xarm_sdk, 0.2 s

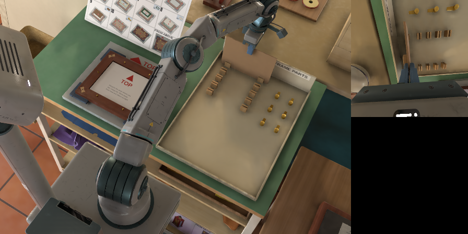R 756 -86 143, 0 0 -100, -100 1 0, 3. Base. Camera -280 -302 1319, 47 23 -85, 49 -87 4
arm.set_servo_cartesian([755.7, -86.4, 142.9, 179.7, 0.1, -90.7])
arm.set_gripper_position(23)
base.move(0.0, 0.0, 0.0)

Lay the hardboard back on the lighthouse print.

arm.set_servo_cartesian([756.1, -87.2, 166.7, 179.8, 0.1, -90.7])
arm.set_gripper_position(2)
base.move(0.0, 0.1, 0.0)
